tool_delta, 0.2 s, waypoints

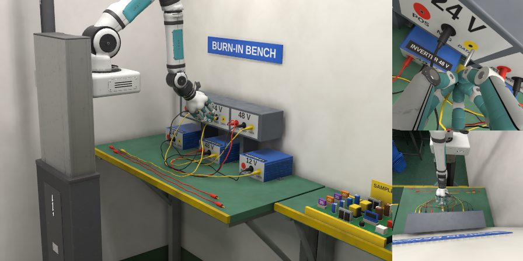R 66 534 2262, 57 73 39, 37 21 -91, 5, tips 0 -10 145, 11 -4 145, 5 7 145, -6 11 146, -12 -4 146. Base. Camera 752, 0 25 97, 100 -1 0

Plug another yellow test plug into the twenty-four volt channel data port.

R500498510501500500495t500501500i498501499m500499499r502496498l503502499 B500500500
